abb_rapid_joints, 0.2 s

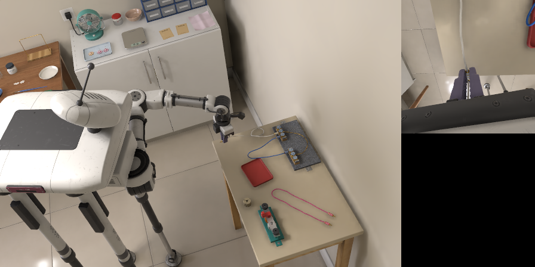R joints -107 101 96 110 -98 -85 145, 509 373 67, -8 0 -100, 54 -84 -4, 8. Torso joints 596. Base. Camera 810 -920 1623, -20 64 -75, 98 12 -16
MoveAbsJ [-107.1,101.0,95.7,110.1,-98.4,-85.4,145.5], vmax, fine, tool0;
g_MoveTo 7.8;
Set_torso [596.3];
Set_base [0.0,0.0,0.0];

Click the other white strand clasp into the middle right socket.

MoveAbsJ [-110.4,104.9,90.9,116.0,-98.9,-83.0,129.3], vmax, fine, tool0;
g_MoveTo 0.0;
